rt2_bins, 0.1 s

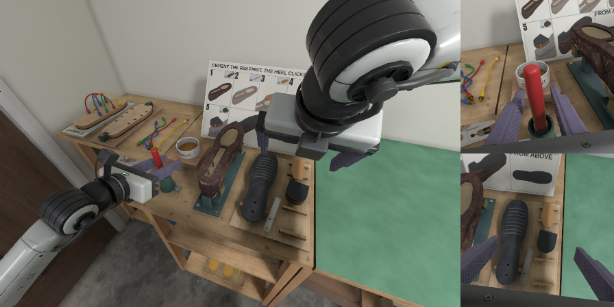R 405 -174 1028, 45 -23 -87, -44 -90 0, 128. L 547 136 897, 80 -44 -40, -47 -88 1, 45. Base. Head -6 43. Camera 152 -8 1284, 73 -7 -68, -10 -100 0

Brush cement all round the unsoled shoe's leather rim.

0 128 128 128 128 128 128 0 126 129 129 134 140 130 166 128 128 128 128 128
